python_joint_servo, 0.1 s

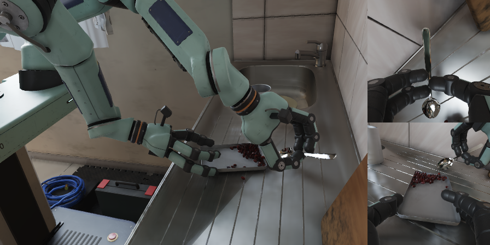R joints -6 68 9 122 160 86 -152, 679 23 27, 87 28 -41, 34 -93 10, 86, tips 0 -60 176, 15 32 176, -15 65 178. L joints -22 76 -1 55 118 -49 -42, 905 -11 71, 64 20 -74, -39 -75 -54, 0, tips 0 11 159, 15 -11 161, -15 -8 160. Torso joints 541. Camera 865 -605 469, -32 82 -47, 94 31 -11
right.servo_j([-0.106, 1.193, 0.159, 2.123, 2.795, 1.508, -2.652])
right.gripper.move(0.086)
right.move_thumb(0.000, -0.060, 0.176)
right.move_index(0.015, 0.032, 0.176)
right.move_middle(-0.015, 0.065, 0.178)
left.servo_j([-0.390, 1.330, -0.019, 0.963, 2.058, -0.848, -0.728])
left.gripper.move(0.000)
left.move_thumb(0.000, 0.011, 0.159)
left.move_index(0.015, -0.011, 0.161)
left.move_middle(-0.015, -0.008, 0.160)
torso.move(0.541)

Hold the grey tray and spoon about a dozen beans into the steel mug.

right.gripper.move(0.071)
right.move_thumb(0.000, -0.036, 0.175)
right.move_middle(-0.015, 0.029, 0.175)
left.servo_j([-0.391, 1.328, -0.021, 0.969, 2.055, -0.845, -0.725])
left.move_thumb(0.000, 0.009, 0.156)
left.move_index(0.015, -0.010, 0.161)
left.move_middle(-0.015, -0.004, 0.158)
